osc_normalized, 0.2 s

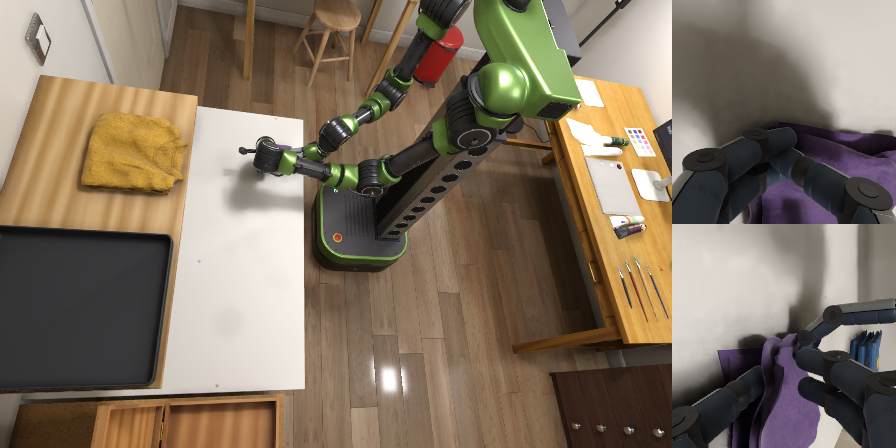R 497 100 834, 83 15 -53, 53 4 85, 18, tips 0 -18 145, 12 17 147, -12 17 147. L 571 101 818, 0 -14 -99, 0 -99 14, 0, tips 0 -2 140, 12 0 144, -12 0 144. Base. Camera 644 854 2041, -24 -40 -89, -97 3 25

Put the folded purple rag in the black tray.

[-0.028, -0.006, 0.003, 0.000, 0.000, 0.000, 0.73, 0.000, 0.000, 0.000, 0.000, 0.000, 0.000, 0.000, 0.000, 0.000, 0.000, 0.000, 0.000, 0.000, 0.000, 0.000, 1.00, 0.000, 0.000, 0.000, 0.000, 0.000, 0.000, 0.000, 0.000, 0.000, 0.000, 0.000, 0.000]
